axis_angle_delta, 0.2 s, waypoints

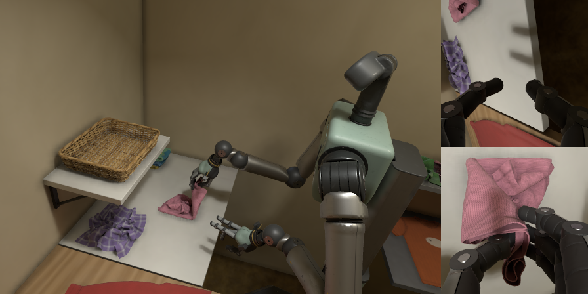R 583 -49 945, 38 12 -92, 90 17 40, 0, tips 0 -3 144, 23 13 147, 0 13 149, -23 13 147. L 355 155 897, 70 -14 -70, -68 15 -71, 24, tips 0 22 145, 23 -99 132, 0 -20 146, -23 -102 129. Base. Camera 207 936 1833, 24 -81 -53, -92 -36 13

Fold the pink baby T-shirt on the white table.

right position: 1.3 0.3 -0.4; rotation: 0.86 0.15 0.49 0.1; thumb: 0.0 1.4 -0.8; index: 0.0 0.0 0.0; middle: 0.0 -1.6 -0.6; ring: 0.0 0.0 0.0
left position: 0.0 0.0 0.0; rotation: 0.47 -0.88 0.05 0.2; gripper: 2.4; thumb: 0.0 0.0 0.0; index: 0.0 -0.4 -0.4; middle: 0.0 0.0 0.0; ring: 0.0 0.0 0.0
base: 0.0 -0.1 0.0
